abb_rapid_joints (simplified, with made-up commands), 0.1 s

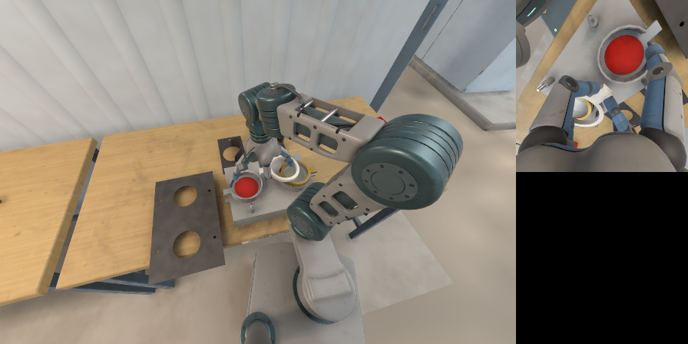R joints -17 -35 -20 129 12 73 20, 373 201 175, 2 -7 -100, 93 36 0, 16, tips 0 -18 156, 98 0 155, 0 17 155, -98 0 155. Torso joints 574. Base. Head 8 55. Camera 11 174 685, 56 7 -82, 13 -99 0
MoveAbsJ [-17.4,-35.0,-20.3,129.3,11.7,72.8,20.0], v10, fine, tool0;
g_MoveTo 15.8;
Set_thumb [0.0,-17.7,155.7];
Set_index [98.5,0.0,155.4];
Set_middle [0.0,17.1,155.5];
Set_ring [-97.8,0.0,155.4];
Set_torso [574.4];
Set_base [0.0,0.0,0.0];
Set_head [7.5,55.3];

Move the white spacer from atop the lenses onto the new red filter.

MoveAbsJ [-22.6,-33.2,-17.7,126.9,6.6,72.4,28.3], v300, fine, tool0;
g_MoveTo 1.1;
Set_thumb [0.0,-1.4,147.2];
Set_index [98.4,0.0,155.5];
Set_middle [0.0,-8.4,140.1];
Set_ring [-97.4,0.0,155.6];
Set_head [7.4,55.3];
